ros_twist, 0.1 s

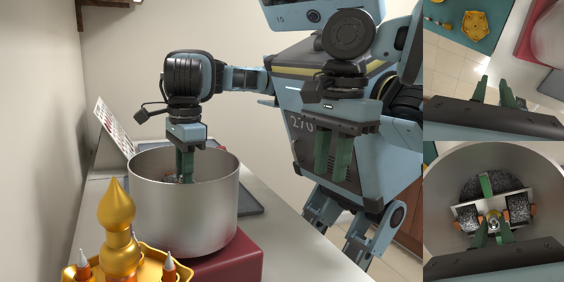R 555 84 1006, 1 1 -100, -2 -100 -1, 25. L 389 313 1080, 1 0 -100, 2 -100 0, 27. Base. Camera 770 636 1261, -43 -86 -28, -90 44 2

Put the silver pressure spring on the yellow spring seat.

right_twist: {linear: {x: 0.002, y: -0.002, z: -0.036}, angular: {x: 0.00, y: 0.00, z: 0.00}}
right_gripper: {position: 0.019}
left_twist: {linear: {x: 0.000, y: 0.000, z: 0.000}, angular: {x: 0.00, y: 0.00, z: 0.00}}
left_gripper: {position: 0.027}
cmd_vel: {linear: {x: 0.000, y: 0.000}, angular: {z: 0.00}}
